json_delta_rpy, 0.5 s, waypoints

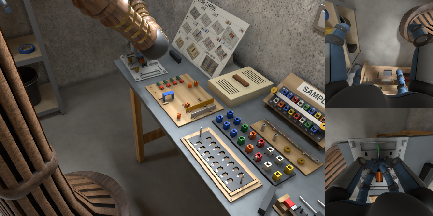R 677 54 35, 2 2 -100, 23 -97 -2, 2, tips 0 -10 178, 11 1 178, 1 12 178, -12 0 178. L 293 655 276, 0 0 -100, 39 -92 0, 195, tips 0 110 179, 110 0 179, 0 -110 179, -110 0 179. Base. Camera -300 -779 788, 61 43 -66, 57 -82 0

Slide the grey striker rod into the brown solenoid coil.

{"right": {"position": {"x": -0.1, "y": -0.2, "z": 0.2}, "grip": 0.08, "thumb": {"thumb_x": 0.0, "thumb_y": -8.0, "thumb_z": 0.7}, "index": {"index_x": 6.0, "index_y": -1.0, "index_z": 1.0}, "middle": {"middle_x": -0.1, "middle_y": 6.2, "middle_z": 0.7}, "ring": {"ring_x": -6.5, "ring_y": -0.2, "ring_z": 0.8}}, "left": {"position": {"x": -0.1, "y": -0.2, "z": 0.2}}}
